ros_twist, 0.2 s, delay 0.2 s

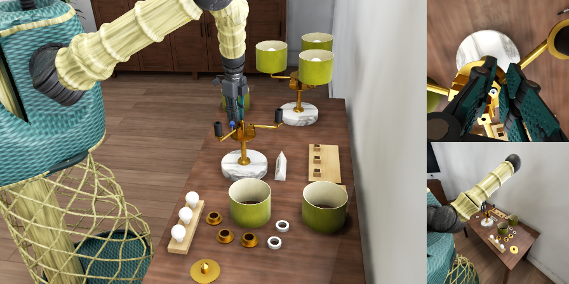R 626 -218 223, -1 0 -100, 93 36 -1, 15. Base. Camera 0 -1370 937, 35 77 -53, 89 -46 -7

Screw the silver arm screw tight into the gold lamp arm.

twist: {linear: {x: -0.019, y: -0.031, z: 0.004}, angular: {x: -0.01, y: 0.01, z: 1.95}}
gripper: {position: 0.015}
cmd_vel: {linear: {x: 0.000, y: 0.000}, angular: {z: 0.00}}
